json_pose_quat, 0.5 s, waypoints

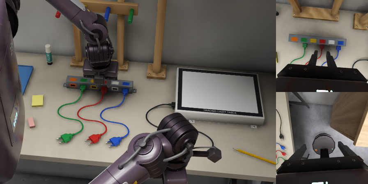R 444 6 1033, 0 0 -100, 0 -100 0, 110. L 304 568 875, 6 34 -94, 98 -18 0, 29. Camera 285 -606 1944, 9 72 -69, 100 -9 3
{"right": {"position": [0.444, 0.006, 1.033], "rotation": [0.001, 1.000, 0.001, -0.001], "gripper": 0.110}, "left": {"position": [0.304, 0.568, 0.875], "rotation": [0.112, -0.755, -0.632, -0.132], "gripper": 0.029}}

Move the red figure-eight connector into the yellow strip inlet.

{"right": {"rotation": [0.000, 1.000, 0.001, 0.000]}, "left": {"position": [0.307, 0.588, 0.822]}}
